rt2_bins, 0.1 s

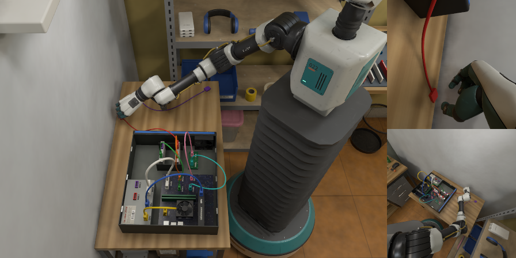R 421 -660 52, 15 -65 -74, 98 21 2, 17, tips 15 24 124, 15 70 125, 7 43 74, -10 40 66, -21 39 60. Base. Camera 856 248 1215, -42 -42 -81, -71 70 0

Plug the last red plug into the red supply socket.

0 128 127 126 128 128 129 208 128 128 128 128 128 128 128 128 128 128 128 128 128 128 128 128 128 128
